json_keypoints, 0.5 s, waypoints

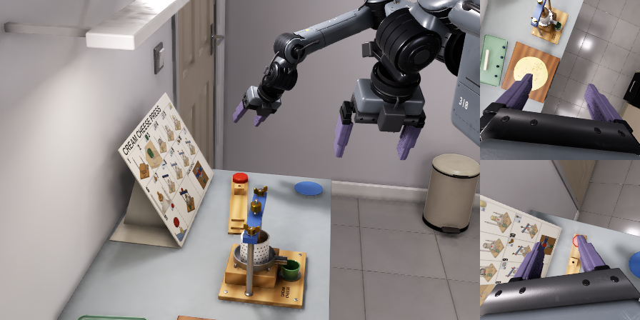R 443 -640 227, 36 -49 -79, -93 -21 -30, 60. L 378 172 504, 1 -35 -94, -99 9 -4, 94. Base. Camera 729 1018 907, -14 -89 -44, -99 15 3
{"right": {"points": [399.5, -580.8, 322.2, 480.6, -631.3, 239.2, 405.7, -648.4, 215.3]}, "left": {"points": [377.4, 214.8, 615.7, 321.7, 177.6, 501.0, 435.1, 167.0, 506.0]}, "base": [0.0, 0.0, 0.000]}

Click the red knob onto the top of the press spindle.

{"right": {"points": [387.2, -587.1, 146.6, 477.9, -631.8, 69.7, 413.4, -684.7, 69.6]}, "left": {"points": [377.6, 215.1, 616.0, 321.9, 178.0, 501.2, 435.3, 167.4, 506.3]}, "base": [0.1, 0.0, 0.000]}
